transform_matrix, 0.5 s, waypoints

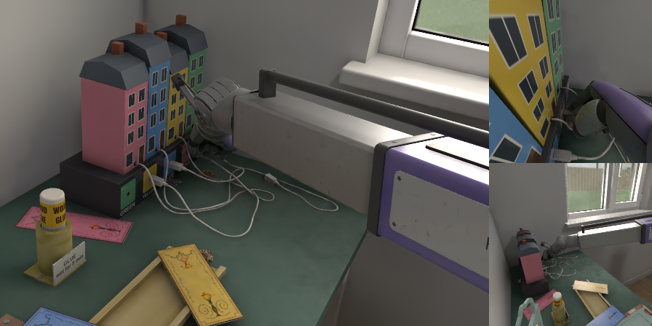R 809 -460 43, 57 1 -82, -9 -99 -7, 0, tips 11 47 119, 15 67 123, 7 33 70, -8 29 64, -17 31 57. Base. Camera 267 383 551, 40 -79 -46, -86 -50 11
matrix: 0.818 -0.093 0.568 0.809 -0.119 -0.993 0.009 -0.460 0.563 -0.075 -0.823 0.043; gripper: 0.000; thumb: 0.011 0.047 0.119; index: 0.015 0.067 0.123; middle: 0.007 0.033 0.070; ring: -0.008 0.029 0.064; little: -0.017 0.031 0.057
base: 0.000 0.000 0.000

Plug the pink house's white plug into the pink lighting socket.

matrix: 0.816 -0.090 0.571 0.818 -0.118 -0.993 0.011 -0.455 0.566 -0.076 -0.821 0.041; thumb: 0.022 0.082 0.092; index: 0.026 0.017 0.096; ring: -0.008 0.029 0.063; little: -0.016 0.031 0.058
base: 0.000 0.000 0.001
